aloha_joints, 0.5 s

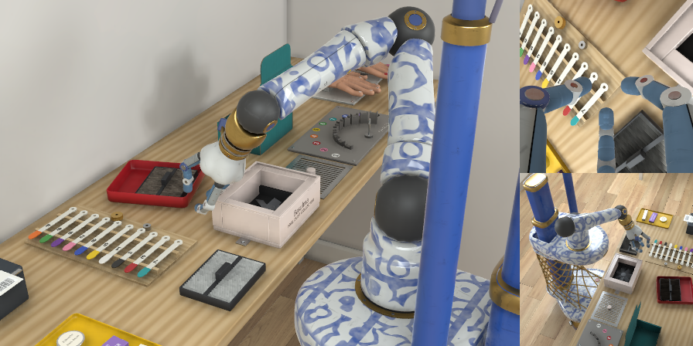R joints 68 51 106 139 92 -61 70, 464 66 120, 56 3 -83, -80 -24 -55, 37, tips 0 -26 146, 23 13 146, -23 13 146. Torso joints 455. Base. Camera -359 961 815, 53 -70 -47, -80 -59 -2
[1.192, 0.885, 1.850, 2.424, 1.600, -1.062, 1.230, 0.26, 0.000, -0.026, 0.146, 0.023, 0.013, 0.146, -0.023, 0.013, 0.146, 0.455, 0.000, 0.000, 0.000]

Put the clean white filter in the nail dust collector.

[1.025, 0.823, 1.915, 2.411, 1.963, -1.177, 1.306, 0.26, 0.000, -0.027, 0.146, 0.023, 0.013, 0.147, -0.023, 0.013, 0.146, 0.455, 0.000, 0.000, 0.000]
